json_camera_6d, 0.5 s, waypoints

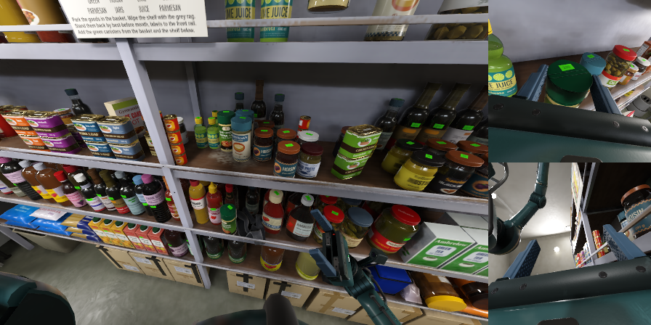R 171 165 386, -62 -75 -23, 34 -53 78, 100. L 142 -384 201, 70 -23 68, 70 40 -59, 66. Base. Head 10 35. Camera 1439, 0 -82 -57
{"right": {"position": [0.171, 0.165, 0.386], "rotation": [0.703, -0.401, -0.587, 0.345, -0.530, 0.775], "gripper": 0.100}, "left": {"position": [0.142, -0.384, 0.201], "rotation": [0.138, -0.888, -0.439, 0.705, 0.399, -0.586], "gripper": 0.066}, "base": [0.000, 0.000, 0.000], "head": [0.175, 0.611]}

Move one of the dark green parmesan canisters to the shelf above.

{"right": {"position": [0.171, 0.165, 0.385], "rotation": [0.703, -0.401, -0.587, 0.344, -0.530, 0.775], "gripper": 0.100}, "left": {"position": [0.185, -0.397, 0.272], "rotation": [0.134, -0.887, -0.443, 0.706, 0.399, -0.585], "gripper": 0.057}, "base": [0.000, 0.000, 0.000], "head": [0.175, 0.612]}
